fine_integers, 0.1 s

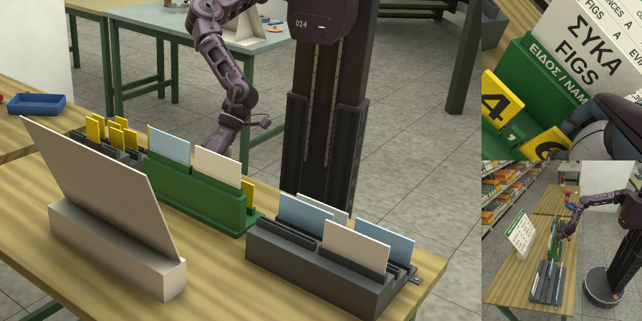R 590 -22 85, -3 -3 -100, 99 -14 -2, 1, tips 12 32 104, 18 46 105, 3 46 105, -9 34 55, -18 33 50. Base. Camera 1605 559 731, -79 -41 -46, -48 88 4
58954,-2233,8550,23611,20589,-642,112,1219,3210,10413,1808,4597,10484,277,4566,10509,-857,3391,5536,-1809,3298,5001,0,0,0

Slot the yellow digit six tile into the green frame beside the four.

58941,-2220,7708,23594,20578,-658,3,1170,4084,10119,1767,4141,10312,345,4253,10360,-861,3397,5566,-1781,3301,5011,-1,-1,-1
